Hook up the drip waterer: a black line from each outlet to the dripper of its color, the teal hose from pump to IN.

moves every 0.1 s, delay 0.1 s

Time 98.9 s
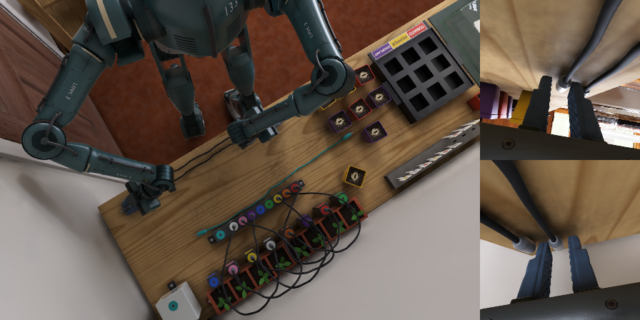C582 R414762248434564460552500414019e391683288 L540762324566564540448500586019e559678323

R500502500
hold
R500502500501500500481 L500502500500500501481
hold
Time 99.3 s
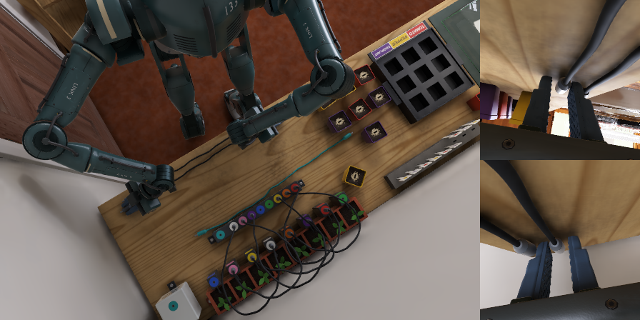C582 R414762248434564460551500414017e392684288 L541762324566564539449500586017e559679323

hold
R500502500500500499500
hold
hold
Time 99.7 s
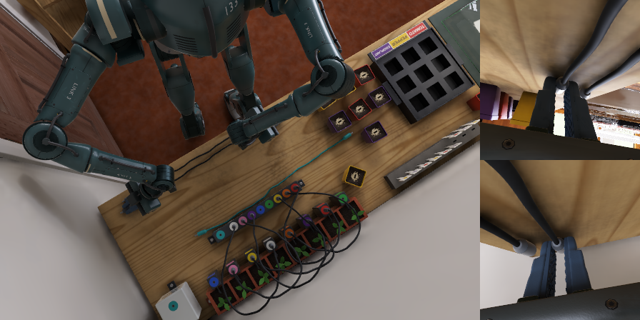C582 R414762248434564460551500414011e392684288 L541762324566564539449500586011e559678323

R503490501502501497500e497491502 L497489499498498503500
R506477500504503494500e493483504 L495477495496497507500e506489503
R510467498505506490500 L494468491493495511500e521470512
R513467496507508487500 L495467489491493513500
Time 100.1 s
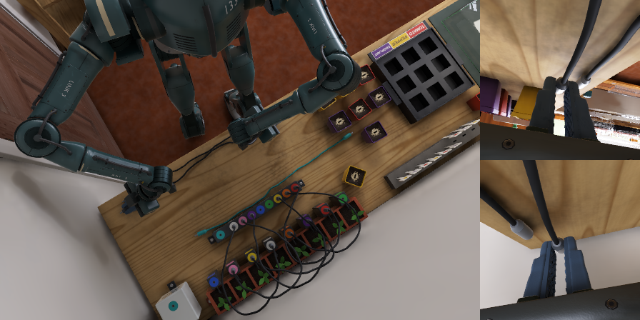C582 R415756248437569465549500413011e390680289 L539756323561570538446500584011e561675324

R515467493507509485500 L495465485490492514500
R515469491507508485500 L496469484490492514500
R516471489506508485500 L496470483489492514500
R516472488506509485500 L496471482489492513500
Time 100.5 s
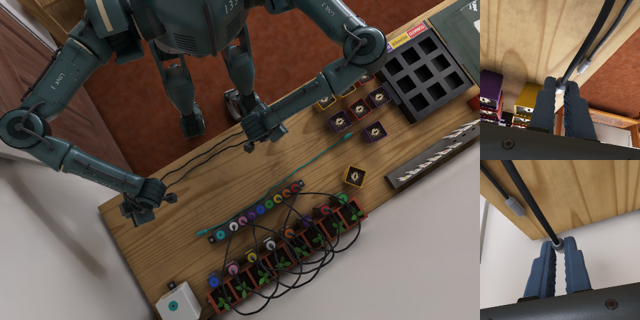C582 R422742245451585480538500407011e387674291 L537742316540586532437500577011e572663332

R517473486505509484500 L496472480488492513500
R518475485505508484500 L497474480488492513500e518488520
R518476484504508484500 L497475480488492512500
R519477484503509484500 L497475479487492512500
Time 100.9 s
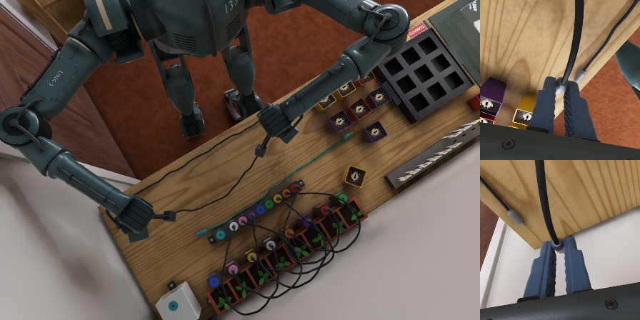C582 R429731239470595492525500403011e388671291 L535730308519596520428500569011e581657341

R519478484503509484500 L497476478487492512500
R519478483503508484500e510494496 L497477477487492511500
R518480483502508484500 L497478477487492510500
R518480482501509484500 L496478478486492510500
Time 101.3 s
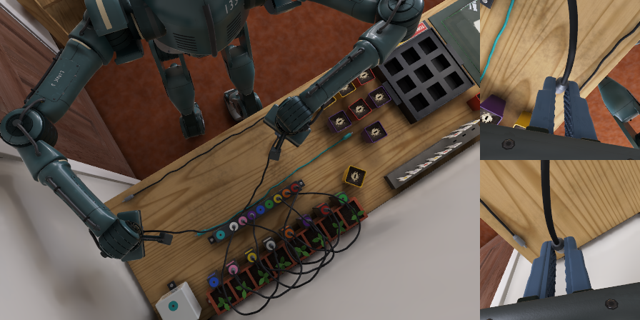C582 R437721232493600499513500401011e392669289 L534720299502600502420500560011e587655348

R519481482501509483500 L496479477485492510500
R519482482500508483500 L496480477485492510500
R519483483500508483500 L496481477485492509500
R519483483499509484500 L496482477485492508500e505498509
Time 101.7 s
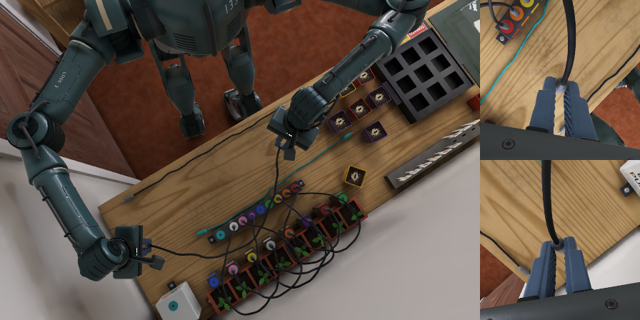C582 R445713224518598500500500400011e396669287 L532711289488597480413500550011e592655353

R520484482499509484500 L495484476484492508500e504498508
R521485482498508483500 L494485475484492508500e503499505
R521487483498508484500 L493486473485491507500
R522488482497509484500 L491488470485490506500
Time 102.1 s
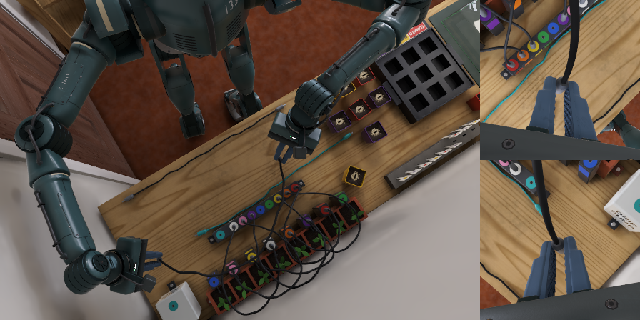C582 R454706217541591495487500401011e399670286 L530704278482588456408500539011e593655356

R526491481497511485500 L489492464488487504500
R529492479497513487500 L487499458491484503500
R533498478497515491500e514500496 L487514459494483502500
R536504477497517494500 L488530463496484501500e471506468
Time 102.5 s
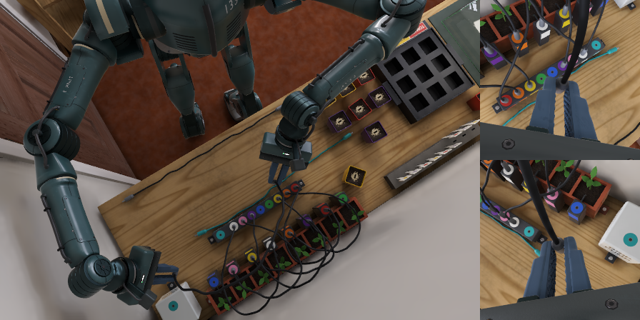C582 R465702208556581483470501405011e402672284 L525702262488579439402500519011e588654350

R534516478497518496500 L492543471497486501500e475513471
R530529479498518496500 L494551479499488500500e479520474
R524541482499518498500 L496555485500490500500e482525477
R518547486499517500500 L498555489500491500500
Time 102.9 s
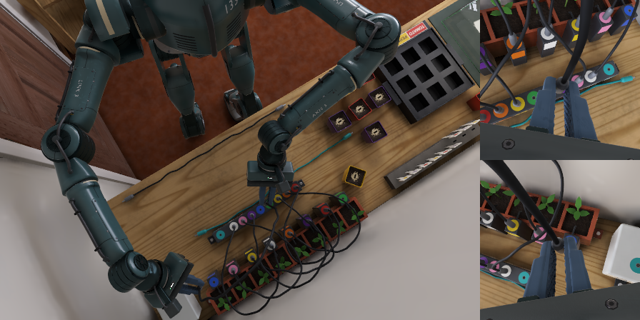C582 R480711199555576466447501415011e410674282 L522721251500576435400500500011e577659337

R512545491499514500500 L500550493500492500500
R508540494500510500500 L501543496500494500500
R505530496500505500500 L500532498500497500500e493516493
R502522498500502500500 L500523499e493511494
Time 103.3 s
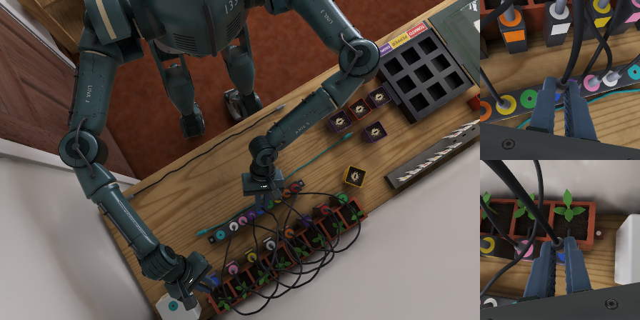C582 R485729195547577456432501427011e416681281 L522741248506576435401500490011e572671330

R500511499 L500512499e498506498
R500504500 Le499503499
hold
hold
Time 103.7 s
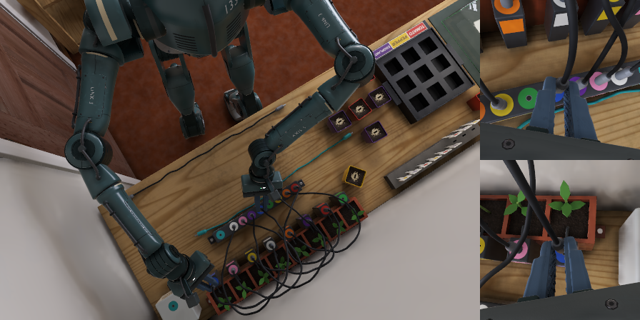C582 R485733195547576456431500427011e417684281 L522745247507576435401500489011e570674329

hold
hold
hold
hold
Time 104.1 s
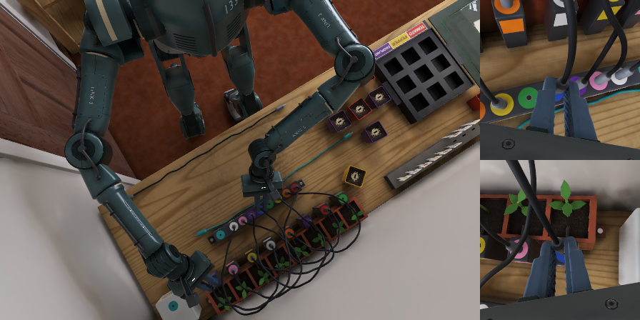C582 R485733195547576456431500427011e417684281 L522745247507576436401500489011e570674329

hold
hold
hold
hold
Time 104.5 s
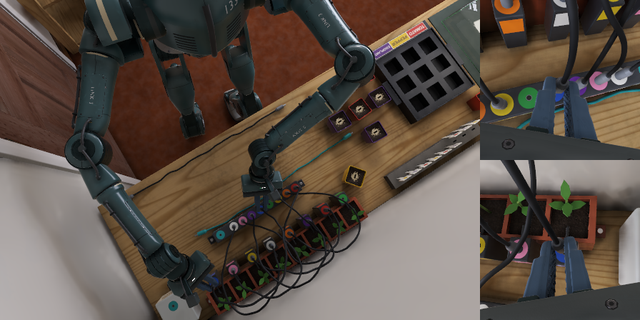C582 R485733195547576456431500427011e417684281 L522745247507576436401500489011e570674329

R500506500 L501506500
R500511500 L501511499
R500512500 L501513499
R500510500 L500510500
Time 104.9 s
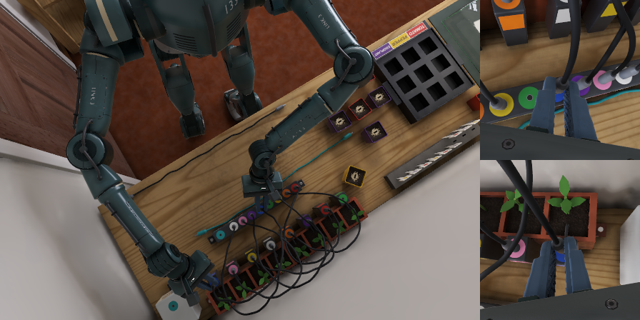C582 R485736195547576456431500427011e417686281 L522748247507576436401500489011e570675329

R500509500 L500509500
R500509500 L499509500501499500500
R500509500 L499509500
R499509500501501501500 L500509500501500500500
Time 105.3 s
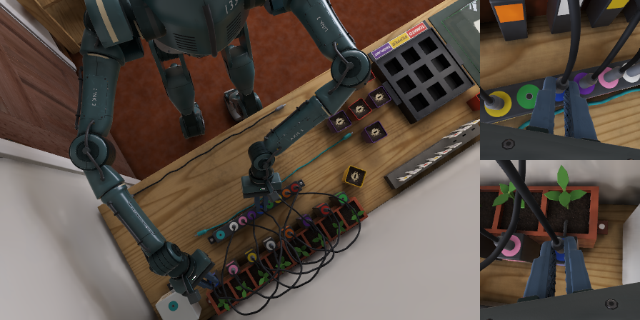C582 R485740195547576456431500427011e418688281 L522752247507576436401500489011e570678328

R500514500502500502500 L500514500502501501500
R499518500503500503500 L500517501504500501500
R499521500 L500519501
R499524501504500503500 L500523501505500500500
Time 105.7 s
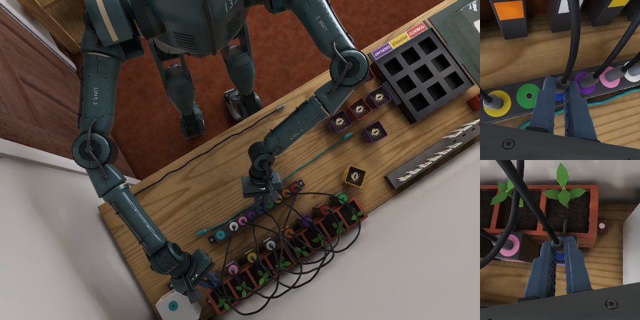C582 R485740195547576455431500428011e419689281 L522753247507576436401500489011e569680328

R499526501e508505500 L500525501
R498528501 L500526502506500501500
R498528502 L500524503
R497528502
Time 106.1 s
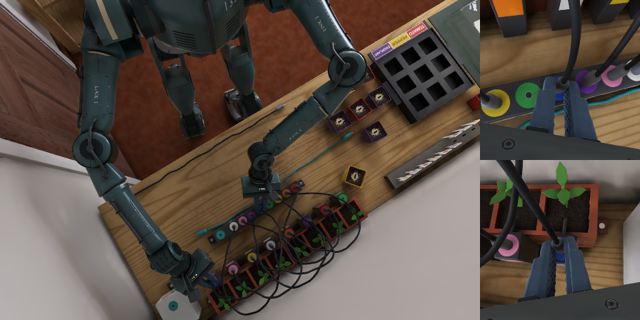C582 R485741195547576455431500428011e419689281 L522754247507576436401500489011e569681327

R497528503 L500524504
R496528503 L500524505
L500524506
R495527504
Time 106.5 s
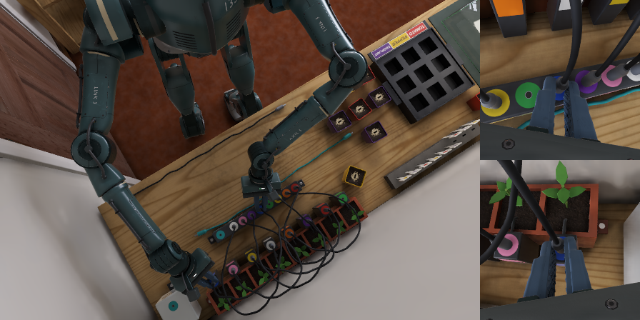C582 R485741195548575454431500428011e418689281 L522754247507576435401499489011e569681328

L500524506
hold
hold
hold
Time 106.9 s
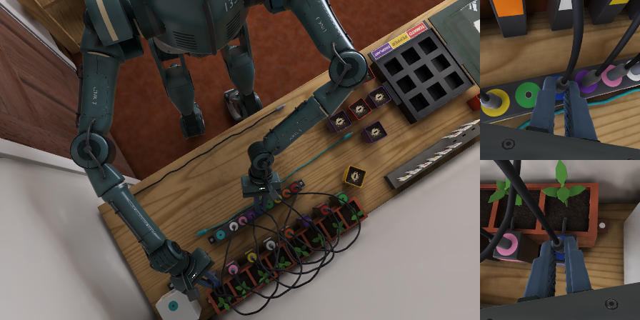C582 R485742195548575454431500428011e418689281 L522754247507575435401499489011e569681328

hold
hold
hold
hold
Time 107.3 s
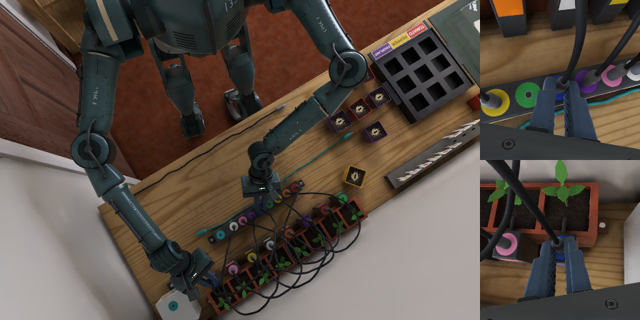C582 R485742195548575454431500428011e418689281 L522754247507576435401500489011e569681328

hold
hold
hold
R496525504
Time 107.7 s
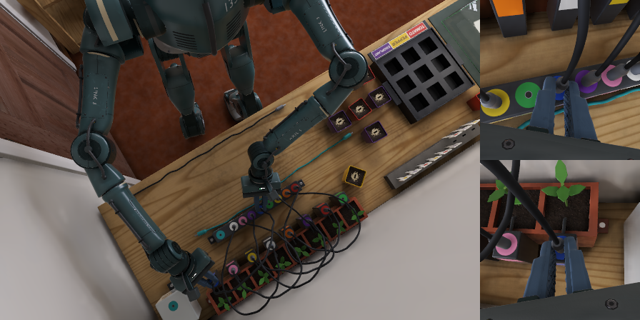C582 R485742195548575454431500428011e418689281 L522754247507576435401500489011e569681328

R496526503
R497526503
R497526502
R498526502
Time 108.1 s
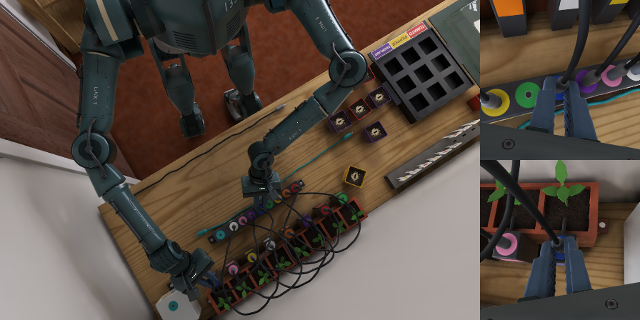C582 R485742195548575454431500428011e418689281 L522754247507576435401500489011e569681328

R498526501
R499526501
R499526500
R500526500
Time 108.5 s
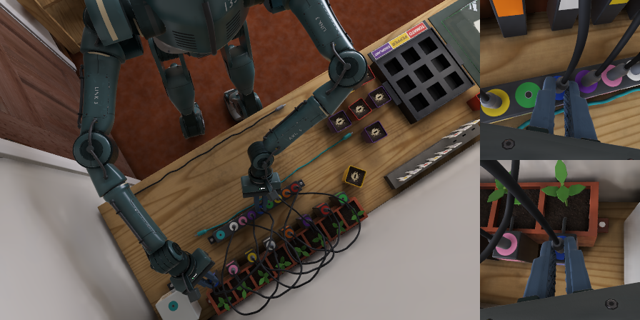C582 R485742195547576455431500428011e419689281 L522754247507575435401500489011e569681328

R500526499
R500526499504500504500
hold
hold
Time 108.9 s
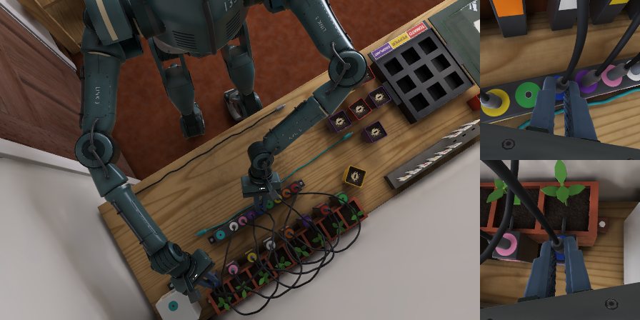C582 R485742195546577456431500428010e420689281 L522754247507575435401500489011e569681328

hold
hold
hold
hold
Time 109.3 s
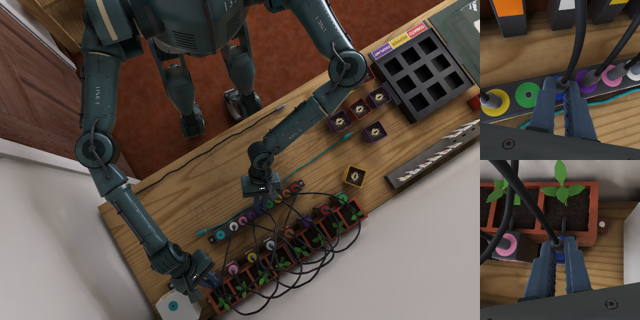C582 R485742195546577456431500428011e421689281 L522754247507575435401500489011e569681328

hold
R500524500 L500523506
R500518500503499502500 L500517504505500500500
R499510501502499501500 L500510501504500500500
